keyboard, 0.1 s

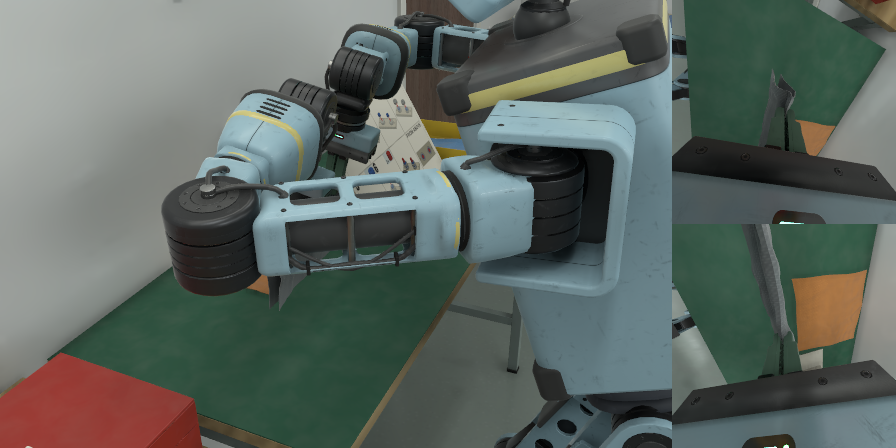R -27 504 1124, -22 97 11, -90 -25 35, 2. L -102 505 952, -23 97 10, -90 -25 36, 2. Base. Camera 721, -2 46 89, 100 4 0

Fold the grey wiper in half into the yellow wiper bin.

B -6 -10 0.6
